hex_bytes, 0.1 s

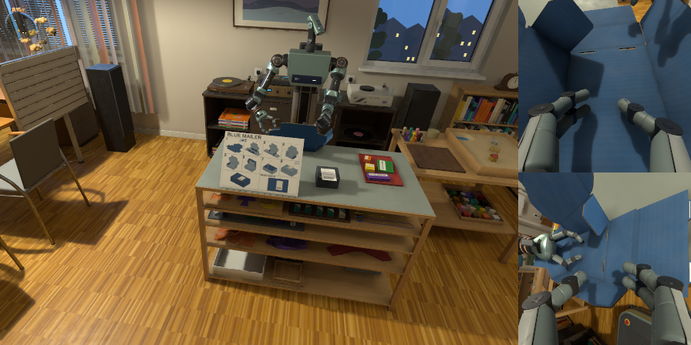R 114 883 1951, 61 59 -53, -71 71 -3, 50, tips 0 -34 145, 12 33 147, -12 33 146. L 296 933 1847, -66 75 8, 25 12 96, 38, tips 0 27 144, 12 -29 146, -12 -27 145. Base. Camera 1754, 2 54 84, 100 -3 0

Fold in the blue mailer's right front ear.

6F27FF7AA7FC7D591A9A4800800800800800800800800800800800800800800800A88800800800800800800800800800800800800
